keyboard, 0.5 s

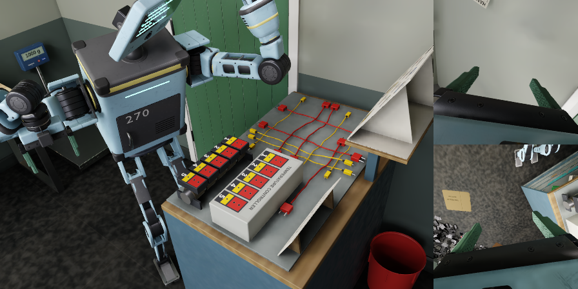R -536 626 822, 0 100 0, 85 0 52, 110. L 260 315 1309, 97 4 22, -23 7 97, 110. Base. Camera 936, -7 60 80, 99 11 0

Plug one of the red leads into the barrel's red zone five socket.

L> a16 r16 s108 i8 e18 l13
